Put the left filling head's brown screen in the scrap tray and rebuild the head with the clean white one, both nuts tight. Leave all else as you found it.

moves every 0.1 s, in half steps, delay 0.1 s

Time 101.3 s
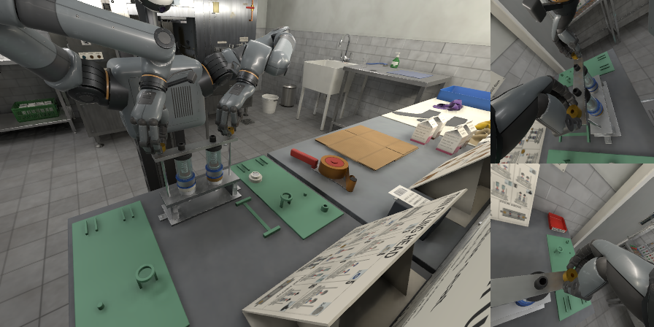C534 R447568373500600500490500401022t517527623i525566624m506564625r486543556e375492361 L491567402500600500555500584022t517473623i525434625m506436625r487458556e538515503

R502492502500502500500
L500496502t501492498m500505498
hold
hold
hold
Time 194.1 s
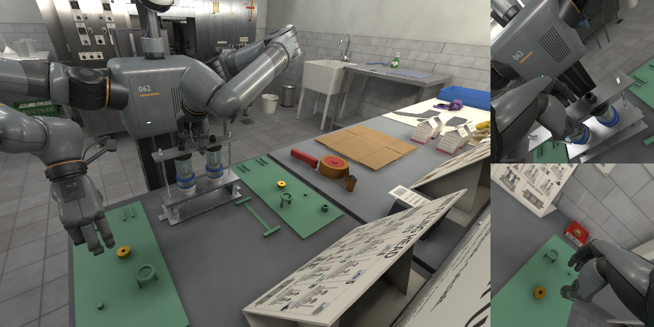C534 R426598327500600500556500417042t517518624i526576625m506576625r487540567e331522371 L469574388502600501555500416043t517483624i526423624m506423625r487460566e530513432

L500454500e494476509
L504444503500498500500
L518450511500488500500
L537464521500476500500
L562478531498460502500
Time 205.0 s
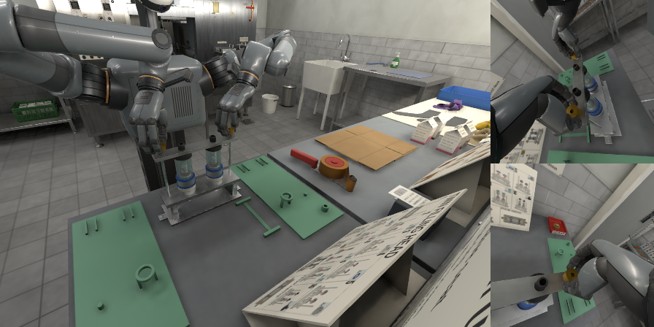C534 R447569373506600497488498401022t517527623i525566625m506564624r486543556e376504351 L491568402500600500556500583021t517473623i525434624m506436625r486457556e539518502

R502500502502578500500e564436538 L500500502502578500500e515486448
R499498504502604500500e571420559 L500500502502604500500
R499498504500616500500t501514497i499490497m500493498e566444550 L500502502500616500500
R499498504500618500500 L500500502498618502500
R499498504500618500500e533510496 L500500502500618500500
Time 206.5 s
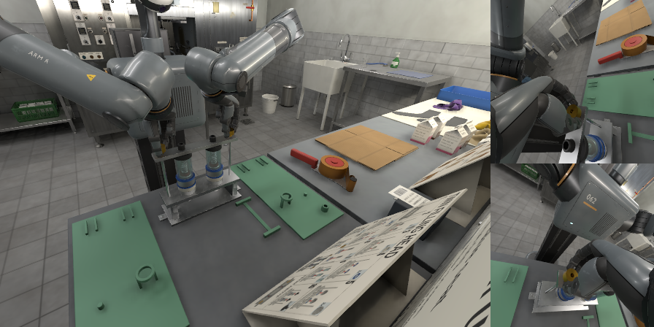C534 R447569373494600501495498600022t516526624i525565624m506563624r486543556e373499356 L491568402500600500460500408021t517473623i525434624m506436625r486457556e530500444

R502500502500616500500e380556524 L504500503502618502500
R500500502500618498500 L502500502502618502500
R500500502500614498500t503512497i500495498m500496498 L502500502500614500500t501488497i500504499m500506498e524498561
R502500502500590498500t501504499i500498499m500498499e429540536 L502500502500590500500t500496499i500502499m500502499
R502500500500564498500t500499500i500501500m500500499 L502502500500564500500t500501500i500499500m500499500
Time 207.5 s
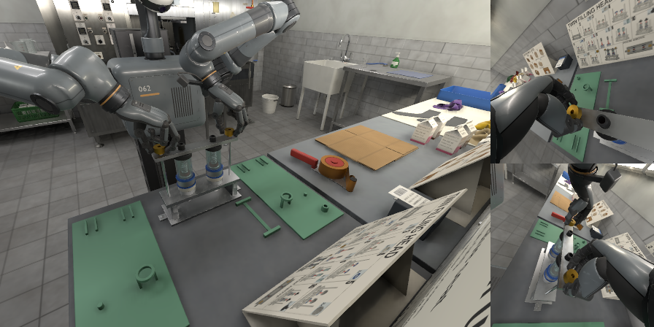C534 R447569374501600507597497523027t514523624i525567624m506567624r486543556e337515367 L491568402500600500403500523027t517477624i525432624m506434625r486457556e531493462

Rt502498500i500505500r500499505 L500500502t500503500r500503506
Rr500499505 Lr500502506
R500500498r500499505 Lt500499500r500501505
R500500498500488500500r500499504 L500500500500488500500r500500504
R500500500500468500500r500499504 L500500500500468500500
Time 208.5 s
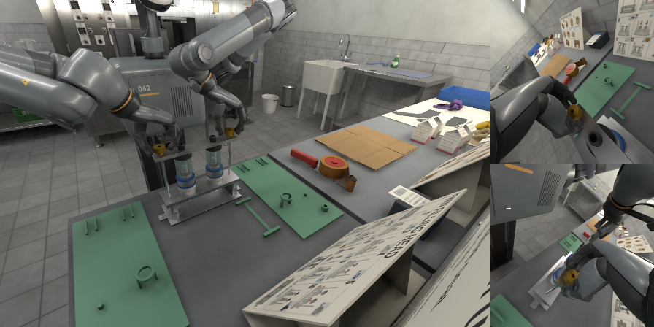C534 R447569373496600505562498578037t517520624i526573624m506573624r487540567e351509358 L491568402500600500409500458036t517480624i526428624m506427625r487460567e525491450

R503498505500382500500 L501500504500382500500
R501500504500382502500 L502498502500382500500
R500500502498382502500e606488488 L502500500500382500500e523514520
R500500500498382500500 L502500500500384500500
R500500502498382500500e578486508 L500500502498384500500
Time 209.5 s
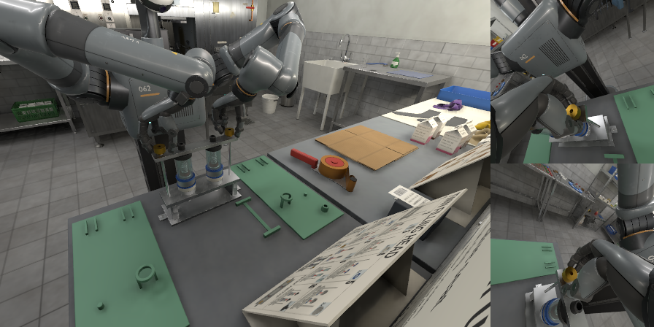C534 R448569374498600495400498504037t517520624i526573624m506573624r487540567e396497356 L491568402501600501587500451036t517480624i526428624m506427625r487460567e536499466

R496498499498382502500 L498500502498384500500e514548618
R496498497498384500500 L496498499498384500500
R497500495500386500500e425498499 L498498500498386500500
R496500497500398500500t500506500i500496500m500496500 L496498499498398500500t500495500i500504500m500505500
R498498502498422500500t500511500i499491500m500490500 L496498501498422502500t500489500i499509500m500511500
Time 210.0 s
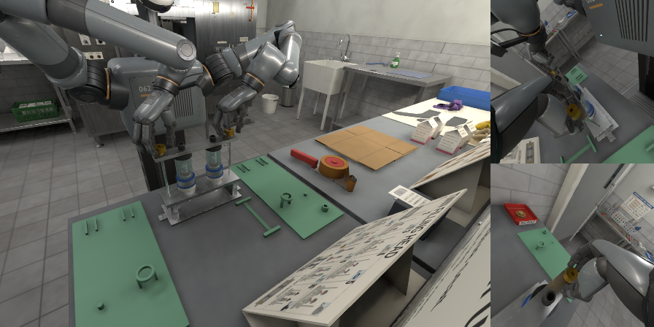C534 R447569374504600496450499413037t517520624i526573624m506573624r487540567e385488363 L492568403501600501584499555036t517480624i526428624m506427625r487460567e539511495

R500498500498452500500t500512500i499489500m500489500 L498498500500450502500t500489500i499511500m500511500
R502500498500478502500t500501499i500501500m500501500 Lt500497499i500501500m500501499
R502502500500504500500t501502498i500500499m500501499r500500498 L504502499500504500500t501494498i500500499m500502498r500499498
R504502503500532500500t501508497i500499499m500500498r500500497e535486506 L504502501500530500500t501488496i500501499m500503497r500500497
R504500501502560500500t501510497i500496499m500497498 L504500503500558500500t501488497i500503499e512494466
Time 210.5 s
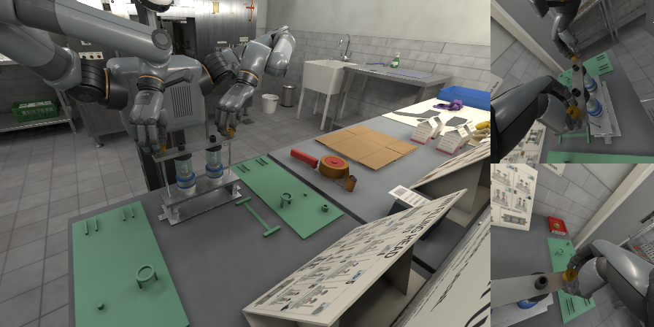C534 R447569374506600497487498401026t517527623i526569625m506568625r487540567e375490362 L491568402500600500557500582024t517474624i525433624m506433624r487460566e538515502

R502500500502590500500t500506499m500496499r500500497 L502500500502590500500t500488497i500506499m500506498r500500497
R500500500500610500500t501506499i500494499m500495499r500500497e582494504 L500500498502610500500t500490498r500500497
R500500500500618500500t501507499m500494499 L498500498500618500500
R498500500500618500500t501509498i500494499r500500497e546512494 L496500499498620502500r500500497
R498500500500618498500m500495498 L496500499500620502500
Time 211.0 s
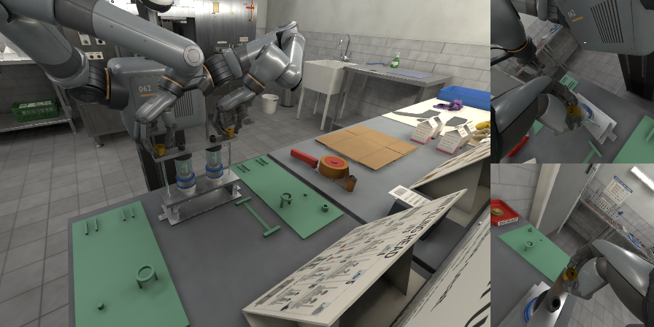C534 R447569374501600494417498444023t517529623i526569624m506568624r487540562e393488363 L492568403501600500599499514022t518471623i525433624m506433624r487460562e541510484

R498500502500618498500t501511497i499493498m500494498r500500497e505516485 L496500501500618500500
R496500501502618498500r500501497 L496500501500618498500t500489497r500499497e480484395
R496500501502618498500 L496500501500618498500e470480403
R496500501500618498500 L495500503500620500500
R495500503500618500500i500495499m500496499r500501499e437510487 L495500503498620500500e469484434
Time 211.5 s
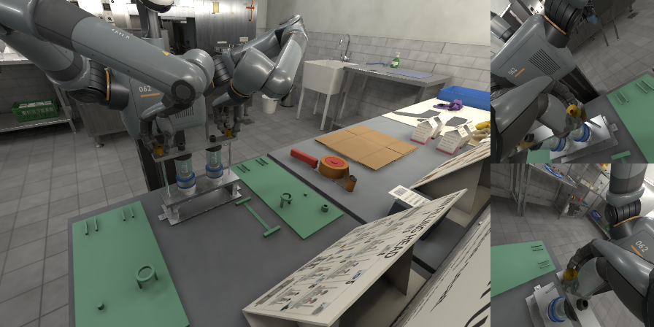C534 R447569373495600496412498548022t517528623i525568624m506566624r487541558e393493359 L491568402500600500557501418022t518472623i525434624m506434624r487459558e538506456

R495500503500616498500e418522484 L495500503498618498500i500504499m500504499r500499499
R495500503500618498500e396542480 L495500503498618498500e455456470
R495500503500618498500 L495500503498618498500e442428494
R495500503500616498500e379544507 L497500506498618498500e447426515
R497500504498616498500e375554517 L499500506500618500500e470452529
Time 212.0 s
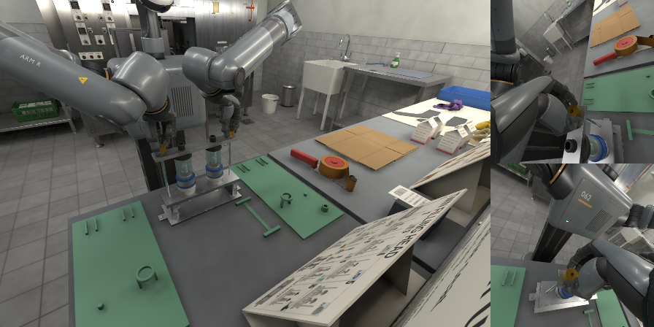C534 R447569373493600502504498600022t517528623i525567624m506566624r487542557e370499356 L491568402499600500452500412022t518472623i525433624m506434624r486458556e527497445

R497500504498618498500t501507499i500497500m500497499 L501500504500620500500t499494498i500503499m500502499
R497500504498618498500t500501500i500499500m500499500e387552545 L501500504498620500500t500499500i500501500m500501500
R499500504498606498500t500499500i500501500m500501500 L501500504498606500500t500501500i500499500m500499500
R500500502498580498500t501498500i500502500 L499500504498582500500t500501500i500498500m500498500
R500500500498550498500t501498500i500502500m500502500 L502500500498552500500t499502500i500498500m500497500e516504547
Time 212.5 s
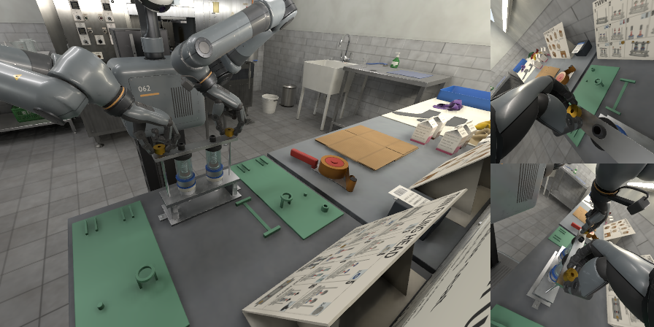C534 R447569373498600506589499545024t516527623i525568624m506567625r487542557e341512365 L491568402500600501400500499024t519473623i525432625m506434624r486458556e527491456

R500500500500524498500t501498500i500503500m500502500 L502500498498524500500t499503500i500498500m500497500
Rt500497500m500503500 Lt499505500i500496500m500495500r500501503
Ri500501500 L498500498i500497500r500502506
Rt500497500i500501500m500503500r500499504 Lt499503500r500503507
Rr500498506 Lt499502500r500501506
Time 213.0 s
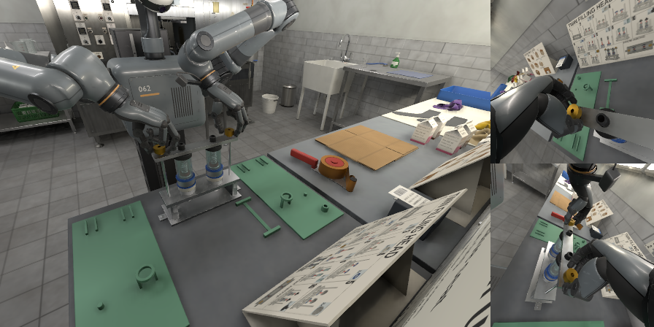C534 R447569373501600507597497523032t516523623i526572624m506571625r487542557e337515368 L491568402500600500403500523033t518478623i526427625m506428624r487459559e529492462

R500500500i500501500r500498508 Lr500500505
R500500500500490500500i500501500 L500500500500490500500
R500500500500468500500t500499500r500500504 L500500500500470500500
R500502500500440502500 L500500498500442500500
R502502500500410502500 L502500498500410500500e474492441
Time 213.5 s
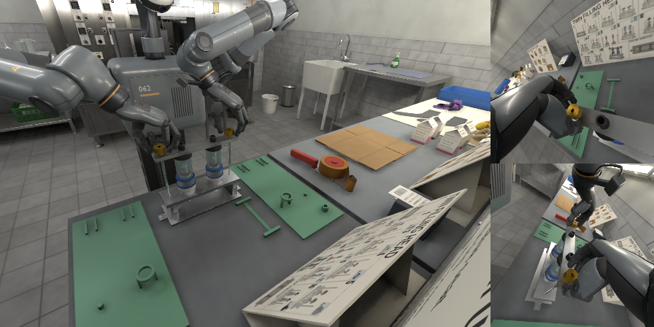C534 R447569373500600506594498533035t516521623i526573624m506573625r487540565e338514367 L491568403500600500401500513036t517479623i526427625m506427624r487460566e528491459

R502500498500390500500r500500501 L502502498500390500500
R504500501500382500500 L502502498500384500500e484506451
R504500503500382500500 L502502500500382500500
R505500505500382500500e618480466 L504498503500382498500
R503500505500382502500 L504500503500382500500
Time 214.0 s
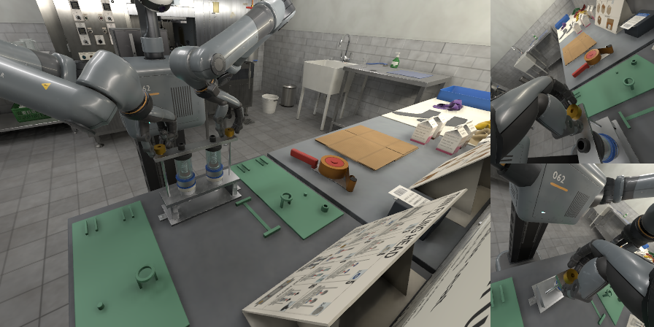C534 R446569373495600504525498597036t516521623i526573624m506573625r487540567e362507354 L491568402500600500434500425036t517479623i526427625m506427624r487460566e524492446

R502500502498382502500 L502500502498382500500e521514520
R502500502498382500500 L502500502498384500500
R500500502498382500500e580484506 L500498500500384500500e528510550
R498500502498382502500 L500500502500382500500
R498498502496382501500e551468523 L500500502498382500500
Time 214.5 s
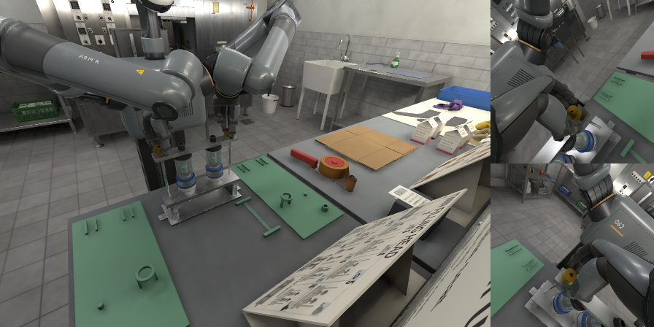C534 R447569374495600498425497566036t516521623i526573624m506573625r487540567e388504350 L491568402500600500537500407036t517479623i526427625m506427624r487460566e530496452

R500500502496382499500e534434551 L500500502498382500500e540532596
R498498502496382499500e514424559 L500500502498382500500e542548609
R498498502498382500500e493436554 L499500504498382500500
R498498500498382500500e471454538 L499498504498382500500e515546620
R496500499498384500500 L496498501498384500500
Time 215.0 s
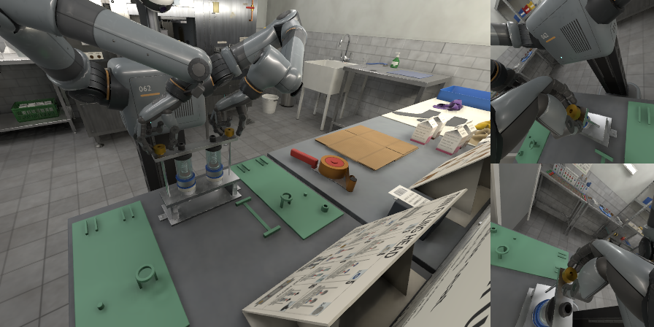C534 R447569374500600495407498463036t516521623i526573624m506573625r487540567e395490361 L492569403501600501600499491036t517479623i526427625m506427624r487460566e539503477

R496500499500384502500e429496502 L496500499498386500500
R498498498500396502500t501504500i500496500m500495500 L498498500498396500500t500496500i500504500m500504500
R498498498498420500500t501510500i499491500m500490500 L498498500500420502500t500490500i499510500m500510500
R500500500498448500500t500509500m500492500 L498498498500448502500t500489500i499511500m500511500
R500502498500476500500t500502500i500499500m500500499r500500499 L500500498500474500500t500497500i500501500m500501500
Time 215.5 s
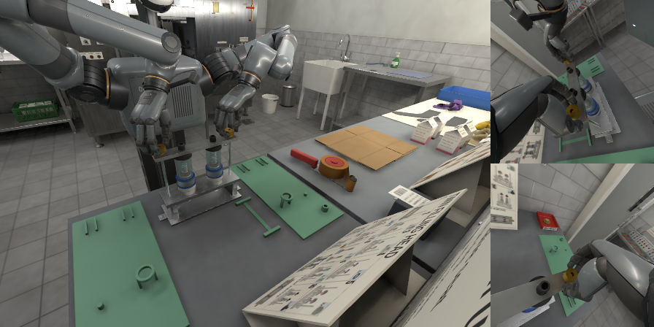C534 R447569374505600497478498402029t517524623i526570625m506569625r487540567e377489362 L491568403500600500564500577029t517476623i526430625m506431625r487460566e538514501

R502500500502502500500t500504499i500499499m500500498r500500497 L504500501500500500500t501494498i500500499m500501498r500500498
R504502503502528500500t501510497i500497498m500498498e533486506 L504502503500528500500t501488496i500501498m500502497r500500497
R504502501500556500500t501509497r500500497 L504502501502556500500t501489497i500504499m500504498e512490466
R502500500500588500500t502510498i499493499m500493499r500500497 L502500500502588500500t500489497i499507498m500507498r500500497
R502500500502610500500t502509498r500500497e586494505 L500500498500610500500t500490498r500500497
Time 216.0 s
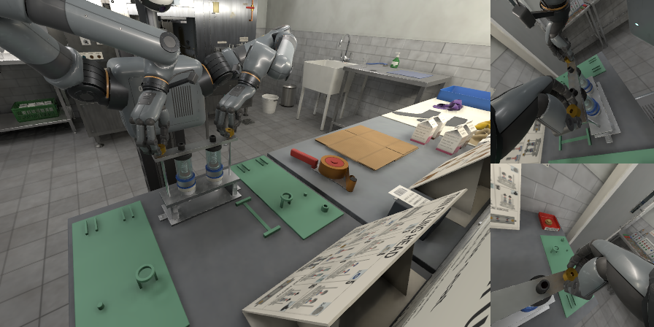C534 R447569374505600496469498405024t516529623i526569624m506568624r487540564e380488363 L491568403500600500571500570023t517471623i525431624m506432624r487460564e538514499

R502502500502618500500r500500497 L498500498500618502500
R500502500500618500500r500500497 L498500498500620502500r500500497
R498502500500618500500e528516491 L498500500500620500500
R498502500500618498500m500496498r500501497 L496500499498618500500
R498500500500618498500e487516483 L496500499498618500500i500505499r500499498e482486395
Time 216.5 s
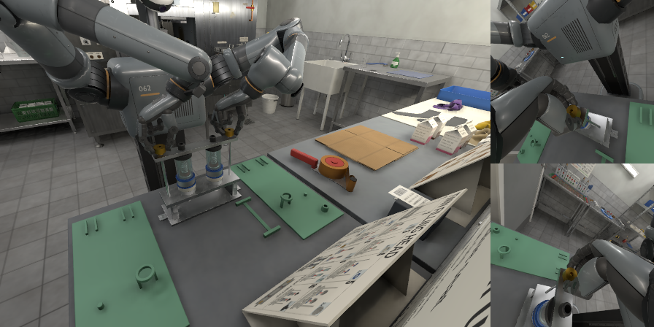C534 R447569374498600494402497482022t517528623i525568625m506566624r487540559e397490362 L491568403500600500596500472023t517472623i525433624m506433624r487460560e541508472

R496502499502618498500 L496500499500618500500e472480404
R496502499502618498500 L496500501500618498500
R496500501500620498500t501511497m500497499r500502499 L496500501500620498500t500488497m500505499r500499498e467484431
R496502501500620498500e414526481 L495500503500620498500
R494502501500618498500e396538480 L495500503498620498500e457460468
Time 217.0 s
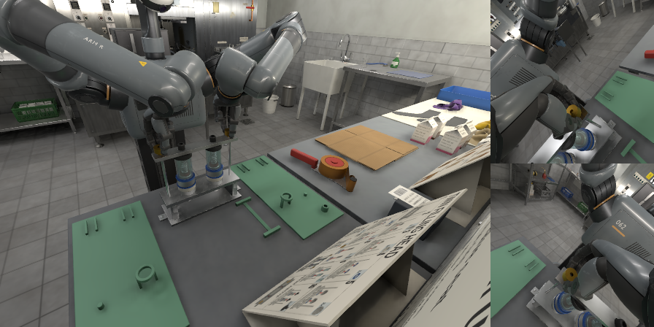C534 R447569373494600498439498580023t517527623i525567625m506565624r487542557e388494358 L491568402499600500519500402023t518473623i525433624m506434624r487459558e535504449

R494502501500618498500e384544490 L497500504498618498500e445434490
R493502503500618498500e377546505 L497500504498618498500e445428513
R495502503500618498500e373552518 L499500504498620500500e467448527
R496502501498618498500t502507499i500497500m500498500 L499500504500620500500t499493498i500504499m500503499r500499500
R498502502498618498500t501501500i500499500m500499500e385552545 L501500504498618500500t500499500i500501500m500501500r500499500e515490555
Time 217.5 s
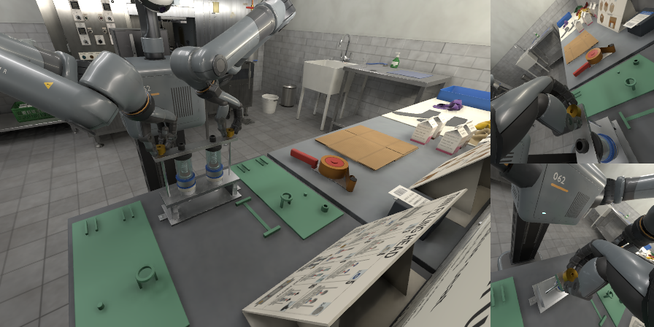C534 R447569373495600505544498590023t515528623i525567625m506566624r486543556e358505357 L491568402499600500421500439022t518472623i525432624m506434625r487458556e524491447

R498502502498608498500t500499500i500501500m500500499 L500500502498610500500t500501500i500499500m500499500r500501500
R498502502498584498500t500498500i500501500m500501500 L500500502498584500500t500502500m500498500r500501500
R500500500498554498500t500497500i500502500m500501500 L502500500498556500500t500503500i500499500m500497500
R500500498500526498500t500497500i500503500m500502500 L503500496498528500500t500503500i500499500m500497500
Rt501496500i500504500m500503500 Lt500504500i500497500m500496500
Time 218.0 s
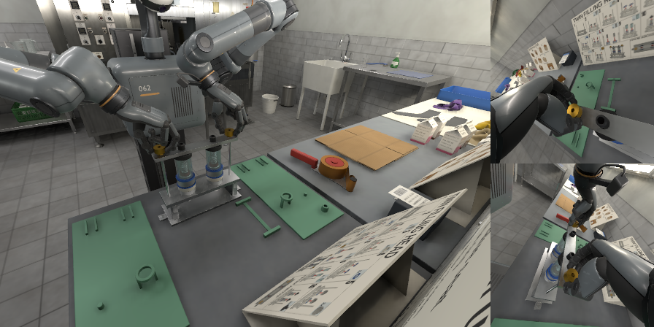C534 R447569373500600506596498527027t515525623i525569625m506568624r486543556e337515367 L491568403500600501402500520027t518474623i526430625m506432625r487458556e529492461

Rm500503500r500499502 Lm500496500r500500503
Rm500503500r500499505 Lt499503500r500501505
Rr500499505 Lr500501505
R500500500r500499505 Lr500501506
R500500500498492500500t501499501r500499505 L500500500500492500500r500501505
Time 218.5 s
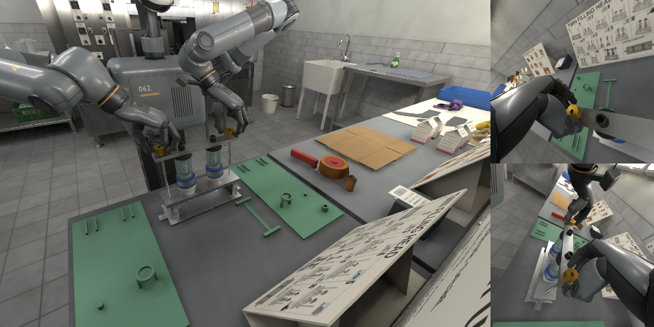C534 R447569373501600507597497523034t516522623i526573625m506572624r487542560e337515368 L491568402500600500403500523035t518479623i526427625m506427625r487459561e530492462

R500500500498472500500m500501501r500499505 L500500500500470500500r500500504e484490477
R500500500500444502500 L500500500500444500500r500500503
R500502500502412502500 L500500498500414500500
R502502498502390502500 L502502498500392500500e475498437
R504500499500382500500 L502502498500384498500
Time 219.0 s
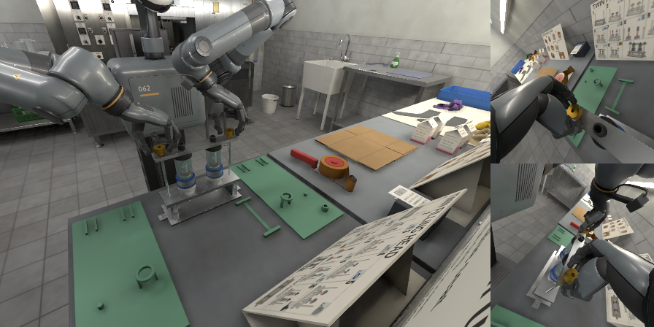C534 R446569373498600506580498560036t517521624i526573625m506573625r487541566e344512362 L490568402500600500401500483035t517479623i526427625m506427625r487460566e526490454

R506498503500382500500e613472457 L502500500500382498500e494510464
R505500507500382500500 L502500502500382500500
R503500507500382500500 L501500504500382500500e514516500
R502500502498382500500 L504502503500382500500
R500500500498382502500e596486498 L502500500498382500500
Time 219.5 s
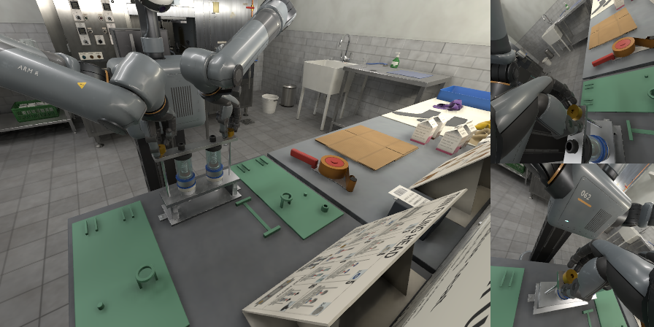C534 R447570373494600502483497599036t517521624i526573625m506573625r487541566e374506351 L491569402500600500470500405035t517479623i526427625m506427625r487460567e525493446

R500498502498382502500 L500500500498384500500e530510548
R499498504498384502500 L500500502498384500500
R499500504496384499500e551474519 L499498504498382500500e541522580
R500500502496382499500e535442543 L500500502498382500500e544536597
R498498502498380500500e518426558 L502500502498382502500e540542609
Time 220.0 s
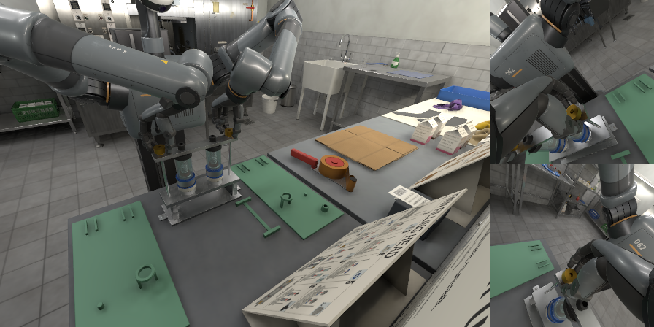C534 R447570374496600496405498530036t517521624i526573625m506573625r487541566e394502352 L491569402501600500572500430035t517479623i526427625m506427625r487460567e533497459

R498498502498380502500e494444546 L499500504498382502500e528546617
R498500500498382500500 L499498504498382500500
R496500497498384500500e452486508 L498498502498384500500e504550616
R496498497500386500500 L496498499498386500500
R498498500500396500500t500505500i500495500m500495500 L498500500500394500500t500497500i500504500m500504500
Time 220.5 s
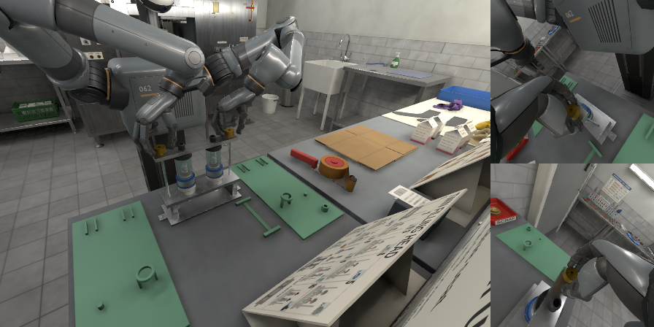C534 R447569374503600495430498428036t517521624i526573625m506573625r487541566e391490361 L492569403500600500595499532035t517479623i526427625m506427625r487460567e540509489

R500500500498418500500t500511500i499490500m500490500e425510497 L498498500500416500500t500491500i499509500m500510500
R500500498498444502500t500503499i500498499m500498499 L498498500500444502500t500499500i500501500m500501500
R500500500500472502500t500505499i500497499m500499499r500500499 L500500498500474502500t500495499i500502499m500502499r500500499
R502500500500498500500t500508497i500496498m500498498r500500497 L502500500500498500500t500493498i500502499m500502498r500500497
R502500500500526500500t501511497m500496498 L502500500500524500500t501486497i499507499m500507498
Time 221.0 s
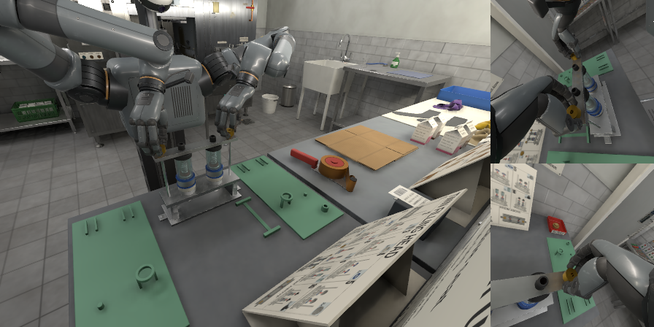C534 R447569374505600497489498401026t517526624i526569625m506569624r487541566e375492360 L491568402500600500555500583027t517475623i526431624m506431625r487460567e538515503

R502500500502554500500t501508498m500497499r500500497 L502502500500552500500t501488498r500500497
R502500500502586498500t501506499i500495499m500497499r500500497e578486506 L502502500502586500500t500491498m500504499r500500497
R500500500500608498500m500496499 L500502500502608500500t500491498m500505499r500500497
R500502500500616500500t501507498i499494499r500500497e569502502 L498502500500618500500t500490497i499507498r500500497
R498502502502618500500t502509498m500495499r500500497 L498502500500620500500r500500497
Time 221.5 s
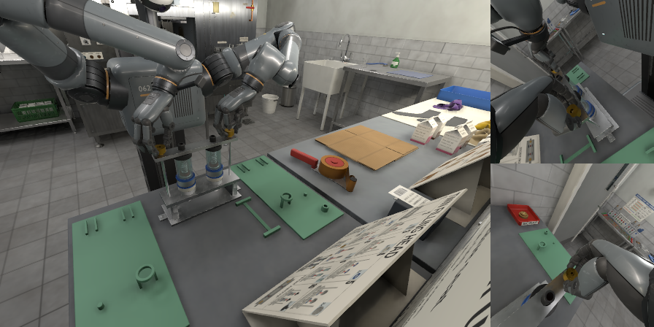C534 R447569374503600495435498424023t517529623i525568624m506568624r487541562e390490361 L491568403500600500592499539022t517471623i525433625m506433624r487460562e540510491

R498500502500618500500t502510498i499493499 L496502499500618500500m500505498
R498500502500618500500r500501497e508516487 L496502499502618500500r500499497
R498500502500616498500t500512497 L498500502502618500500
R498502502500616498500e469516482 L498500502500620500500e474486402
R496502501502616498500 L496500501500620500500
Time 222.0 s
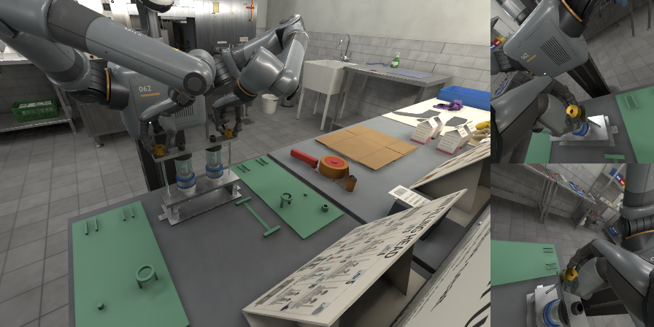C534 R447569373496600494403498524022t518528623i525567625m506566624r487542557e396494358 L491569402500600500576500436022t517472623i525434624m506434624r487459558e539506462

R496500501502618498500e433512486 L495500503500620498500t501489498i500505499m500504499r500499499e466484427
R496502501500618498500 L497500504500618498500
R495502503498618498500 L497500504500618498500e464474461
R495502503499618496500e387532498 L497500504500618498500e448440485
R497502504501618496500e374548502 L497500504498620498500e448430507
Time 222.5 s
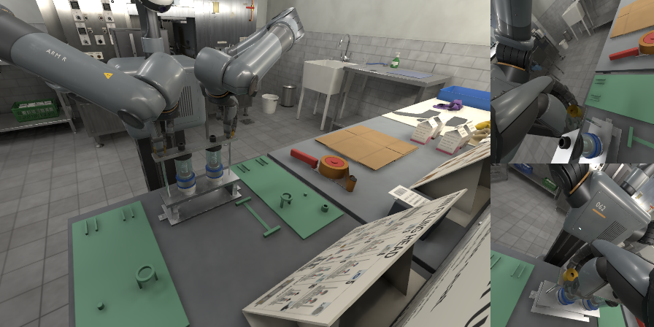C534 R447570373493600500477498597022t516528623i525567625m506566624r487542557e378497356 L491569402499600500477500403022t517472623i525433624m506434624r487458557e531501445

R495502503500618498500 L499500504498618498500e461442526
R498502502498618498500t502508498i500496499m500498499r500501500e378548534 L501502504500618498500t500493498i500504499m500503499e483464540
R497502504498618498500t501501500i500499500m500499500r500501500 L501502504500620500500t500499500i500502500m500501500
R498502502498610498500t501499500i500501500m500501500r500499500 L502500502500612500500t500501500i500499500m500499500e523500563
R500502500498586498500t501498500i500501500r500499500 L502500502498588500500t499502500i500499500m500498500
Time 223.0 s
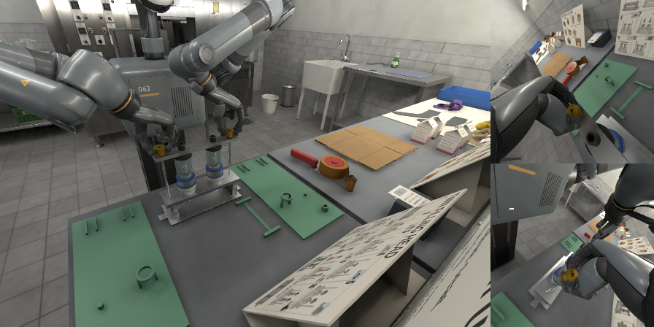C534 R446570373497600506576498565023t516528623i525567625m506567624r486542557e347509362 L491569402499600500403499476022t518472623i525432624m506434624r487458556e525490453

R500502500498558498500t501497500i500502500m500501500 L500502500498558498500t499502500i500498500m500498500
R500500498500528498500t500497500i500502500m500502500 L500502498500528498500t499502500i500498500m500497500
Rt500495500i500504500m500505500r500500502 L501500496500508500500t500504500i500496500m500496500
R498500498m500505500r500499505
R500500502498500500500t501497500i500503500m500503500r500499507 Lt500503500i500498500r500501504
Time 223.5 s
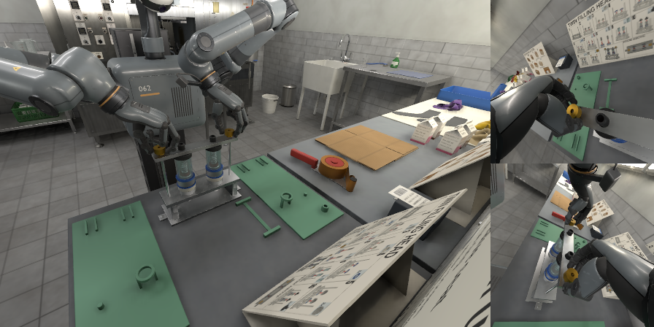C534 R447570373501600507597498524030t516524623i526570625m506570624r487541557e337514368 L491569402500600500403500523029t517476624i526429625m506430624r487458556e529491462

R500500502 Lt499502500m500498500r500501505
Rr500500505 L500500502r500501505
Rr500500503 Lr500501506
Lt500501500r500501505
Rr500500501
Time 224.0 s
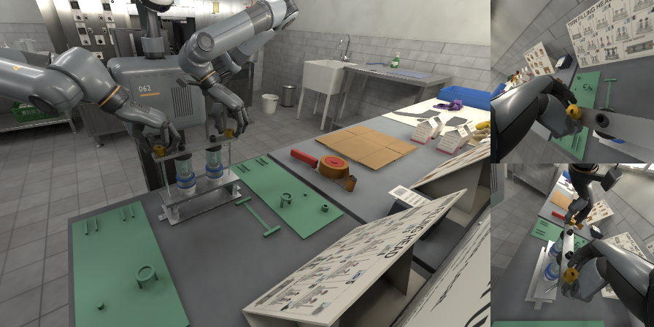C534 R446570373501600506597498523036t517521623i526573625m506573624r487540566e337514368 L491569402500600500403500523035t517479624i526427625m506427624r487459562e529491462

L500500500r500500502
R500500500
hold
hold
R500500500500478500500 L500500500500478500500
R500500502500452500500 L500500500500452500500
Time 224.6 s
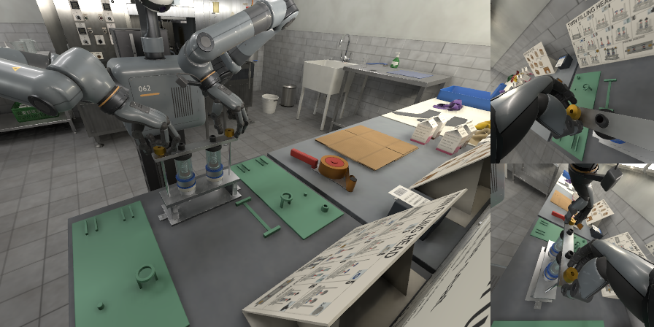C534 R446570373501600506597498525036t517521623i526573625m506573624r487540566e337514368 L491569402500600500402500521036t517479623i526427625m506427624r487460566e529491462

R500502500500420502500 L500502498500422500500e471490444
R502502498500396502500e584472448 L500502498500396500500
R504500499502384500500 L502500498500384498500
R506500501502382500500 L504500501500382500500e493512460
R505498505500380500500 L504500503500382500500
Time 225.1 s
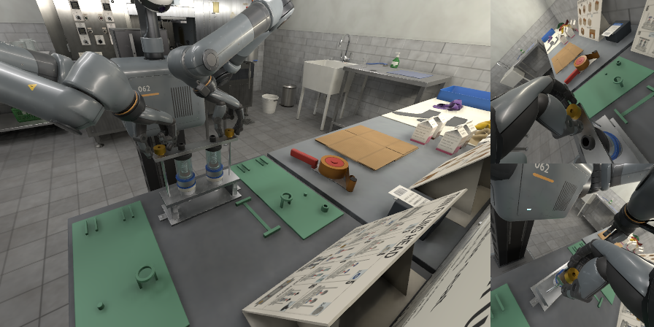C534 R446570373496600505544498590036t517521623i526573625m506573624r487540566e353509357 L490569402500600500420500440036t517479623i526427625m506427624r487460566e523490448

R503498507498380500500 L501500504500382500500e511516494
R501500504498382502500 L502500502500382500500
R500500502498382502500e600486495 L500500500498382500500
R500500500498384502500 L500500500500384500500e529512542
R500500502498382502500 L502500502500384500500
